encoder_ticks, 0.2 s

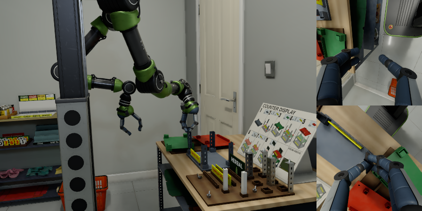R joints -51 27 61 -40 -103 -92, 432 116 141, -17 -17 -97, -70 71 0, 0, tips 0 -6 144, 12 5 145, -12 5 146. L joints -2 -52 132 0 -99 -2, 156 216 138, 37 -4 -93, -93 6 -37, 42, tips 0 30 146, 12 -29 147, -12 -29 147. Torso joints 787. Base. Camera 15 -1232 474, 19 97 -14, 98 -19 -3
1464,2353,2738,1599,877,999,0,0,-6,144,12,5,145,-12,5,146,2029,1458,3550,2048,927,2023,42,0,30,146,12,-29,147,-12,-29,147,787,0,0,2048

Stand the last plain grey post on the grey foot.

1477,2348,2746,1623,891,993,0,0,4,140,12,-1,143,-12,-3,143,2028,1458,3550,2048,927,2024,42,0,30,146,12,-29,147,-12,-29,147,787,0,0,2048
